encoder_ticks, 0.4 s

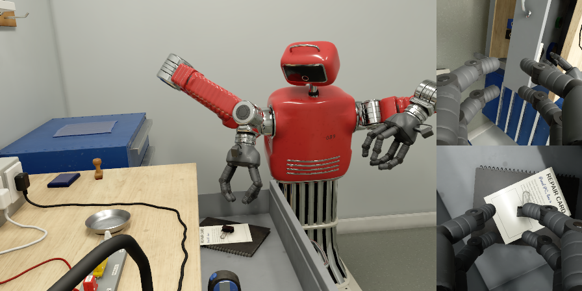R joints -4 132 27 125 -84 63 -8, 538 -334 117, 35 -19 -92, -41 -91 3, 28, tips 18 -22 147, 18 22 147, -18 23 146, -18 -23 146. L joints 133 48 -98 110 -55 48 -21, 559 39 210, 16 -73 -67, 14 -65 74, 22, tips 18 19 147, 18 -19 147, -18 -19 146, -18 19 146. Torso joints 164. Camera 1552 -436 562, -96 5 -27, 7 100 -5
1999,3552,2352,3469,1091,2766,1952,28,18,-22,147,18,22,147,-18,23,146,-18,-23,146,3565,2591,935,3299,1419,2598,1804,22,18,19,147,18,-19,147,-18,-19,146,-18,19,146,164

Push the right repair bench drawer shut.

1906,3616,2561,3425,1256,2872,1836,16,18,-15,147,18,16,147,-18,16,147,-18,-16,147,3564,2591,934,3300,1418,2597,1803,22,18,19,147,18,-19,147,-18,-18,146,-18,19,146,165
